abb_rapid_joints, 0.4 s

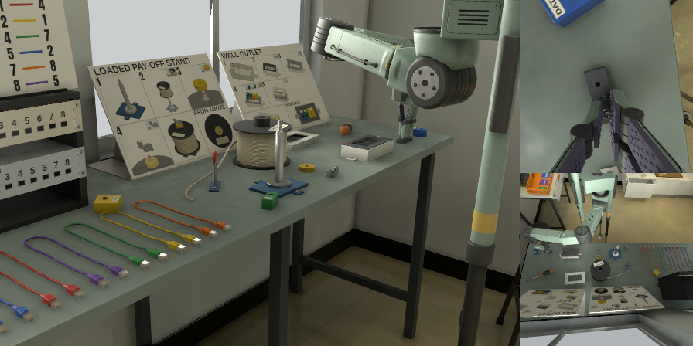R joints 28 100 99 95 80 80 0, 371 -519 35, 0 0 -100, -85 52 0, 8. Torso joints 618. Base. Camera 94 1282 464, 37 -88 -31, -92 -39 1
MoveAbsJ [27.9,100.4,99.0,94.7,80.2,80.4,0.4], vmax, fine, tool0;
g_MoveTo 7.5;
Set_torso [617.9];
Set_base [0.0,0.0,0.0];

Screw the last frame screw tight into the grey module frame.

MoveAbsJ [27.5,102.8,96.4,94.4,77.6,82.9,0.9], vmax, fine, tool0;
g_MoveTo 0.0;
Set_base [-0.2,0.2,0.0];
